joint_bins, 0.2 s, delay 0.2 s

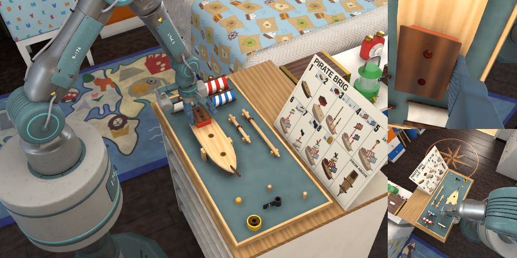R joints -26 43 118 -1 19 -78, 451 207 85, 0 -1 -100, -96 -28 0, 72. Torso joints 279. Base. Camera 425 -875 1152, 2 70 -72, 99 -13 -10

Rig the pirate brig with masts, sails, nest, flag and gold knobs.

129 117 130 132 137 123 205 128 128 128 128
